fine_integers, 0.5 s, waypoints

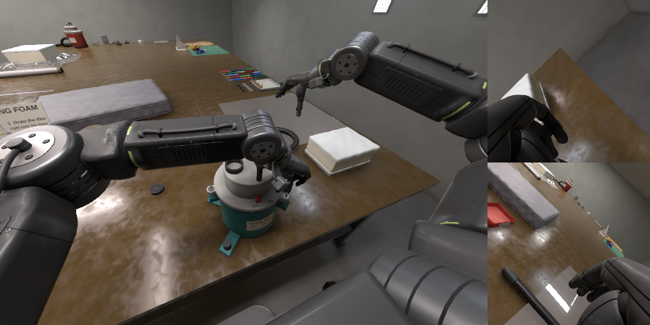R 546 -346 353, 25 6 -97, 94 20 26, 81, tips 13 -10 103, 18 89 104, 3 90 105, -11 90 102, -24 88 86. L 330 -239 234, 0 0 -100, 0 100 0, 18, tips 14 -18 90, 14 -60 91, 5 -36 62, -8 -34 56, -18 -32 50. Base. Head -21 43. Camera 131 -33 568, 68 -27 -68, -36 -93 0
54609,-34642,35287,18653,23021,3057,8060,1256,-1033,10330,1774,8902,10426,332,8952,10525,-1054,8995,10216,-2367,8787,8574,32999,-23899,23354,-20,31376,-9,1778,1368,-1792,9008,1414,-6018,9137,530,-3642,6223,-794,-3353,5555,-1769,-3241,4962,0,0,0,-3733,7503

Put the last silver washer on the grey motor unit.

54628,-34647,35277,18647,23018,3034,8060,1253,-1026,10332,1776,8898,10428,330,8947,10526,-1056,8989,10218,-2367,8783,8577,33040,-23759,23400,-25,31384,-3,1791,1373,-1788,9006,1417,-6024,9133,532,-3643,6234,-798,-3347,5562,-1738,-3245,4890,1,-4,2,-3726,7502
